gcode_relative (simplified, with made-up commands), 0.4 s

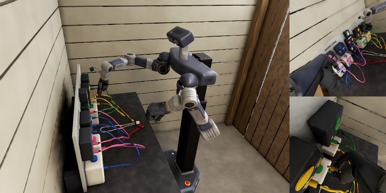R 607 -185 230, 29 41 -86, -2 -90 -43, 8, tips 15 36 124, 23 60 125, 6 59 125, -10 43 56, -22 41 51. L 367 439 407, 12 -25 -96, -88 43 -22, 12, tips 15 -28 124, 16 -66 125, 6 -44 75, -10 -40 66, -21 -39 59. Base. Camera 623 1217 1014, -23 -83 -51, -97 25 2

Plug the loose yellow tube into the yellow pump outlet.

T1 G91 G1 X21.2 Y0.0 Z0.7 A0.0 B3.0 C0.0 S0.0
T2 G91 G1 X0.0 Y0.0 Z0.0 A0.0 B0.0 C0.0 S12.3
